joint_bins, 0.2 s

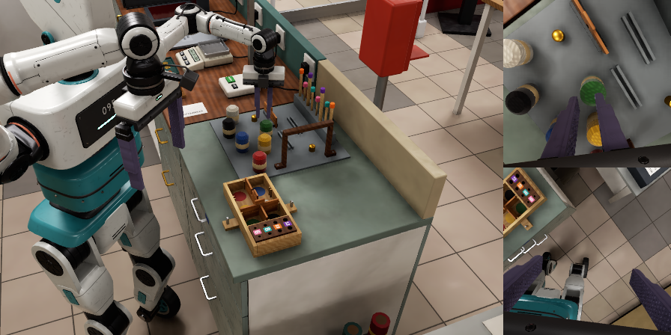R joints 152 25 -123 82 -37 100 -135, 410 -158 422, 0 0 -100, 0 -100 0, 128. L joints 93 98 -91 111 91 -92 -55, 321 500 110, 0 -1 -100, 93 38 0, 24. Torso joints 398. Base. Camera 905 -733 1024, -35 68 -64, 89 45 -1

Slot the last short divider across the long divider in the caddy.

128 128 128 129 128 127 128 255 143 143 115 113 124 127 127 48 129 128 128 128
